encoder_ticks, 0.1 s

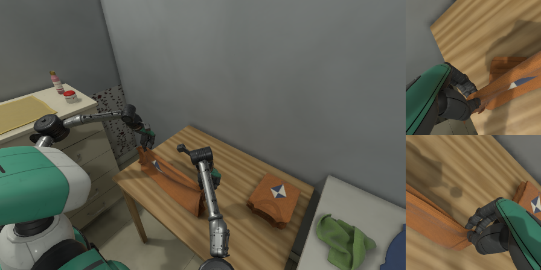R joints 114 51 -79 99 84 -94 48, 555 -194 150, -34 1 -94, 94 0 -34, 0, tips 16 46 121, 24 58 125, 3 57 124, -13 52 122, -28 55 109. L joints 123 47 -91 98 89 -88 51, 560 163 151, -33 -1 -94, -94 0 33, 0, tips 15 -43 122, 18 -59 125, 4 -57 124, -13 -53 122, -27 -54 109. Torso joints 127. Base. Camera 165 -473 812, 63 46 -63, 61 -79 3
3342,2631,1148,3178,3006,982,2591,0,16,46,121,24,58,125,3,57,124,-13,52,122,-28,55,109,3448,2583,1014,3159,3065,1047,2625,0,15,-43,122,18,-59,125,4,-57,124,-13,-53,122,-27,-54,109,127,0,0,2048

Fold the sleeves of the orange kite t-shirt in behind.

3342,2629,1148,3174,3010,977,2589,1,19,73,106,20,40,118,4,49,121,-13,53,122,-28,55,109,3448,2583,1014,3158,3066,1045,2625,0,19,-72,106,20,-39,117,4,-49,121,-13,-53,122,-27,-54,109,127,0,0,2048
